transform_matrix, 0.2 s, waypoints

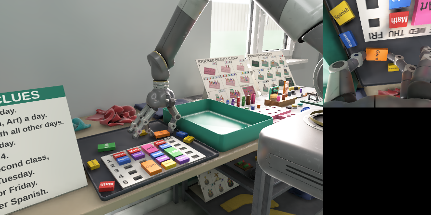R 614 91 34, 1 3 -100, 21 98 3, 58, tips 0 -43 176, 30 117 163, 0 39 178, -30 118 163. Base. Camera -83 562 387, 79 -54 -29, -57 -82 -3
matrix: -0.977 0.212 0.005 0.614 0.212 0.977 0.034 0.091 0.002 0.035 -0.999 0.034; gripper: 0.058; thumb: 0.000 -0.043 0.176; index: 0.030 0.117 0.163; middle: 0.000 0.039 0.178; ring: -0.030 0.118 0.163
base: 0.000 0.000 0.000

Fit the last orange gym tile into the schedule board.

matrix: -0.921 0.387 0.034 0.588 0.388 0.921 0.043 0.093 -0.015 0.053 -0.998 0.073; gripper: 0.044; thumb: 0.000 -0.040 0.176; index: 0.030 0.111 0.167; middle: 0.000 0.035 0.178; ring: -0.030 0.116 0.165
